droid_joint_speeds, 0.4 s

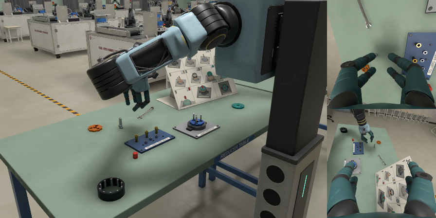R joints 0 65 18 125 -69 74 -141, 421 -212 345, 30 76 -58, 95 -22 21, 112, tips 19 -66 131, 19 66 131, -19 66 131, -19 -66 131. L joints 44 57 -62 125 48 -82 60, 441 191 119, 32 -5 -95, -95 2 -32, 25, tips 19 21 131, 19 -20 131, -19 -21 131, -19 21 131. Torso joints 772. Base. Camera -407 861 525, 67 -65 -37, -70 -72 -1

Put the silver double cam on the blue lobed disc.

[0.01, 0.01, -0.02, 0.00, 0.00, -0.01, 0.00, 0.00, 0.000, 0.000, 0.000, 0.000, 0.000, 0.000, 0.000, 0.000, 0.000, 0.000, 0.000, 0.000, 0.00, 0.00, 0.00, 0.00, 0.00, 0.01, -0.01, 0.77, 0.000, 0.000, 0.000, 0.000, 0.000, 0.000, 0.000, 0.000, 0.000, 0.000, 0.000, 0.000, 0.000, 0.033, 0.039, 0.000]
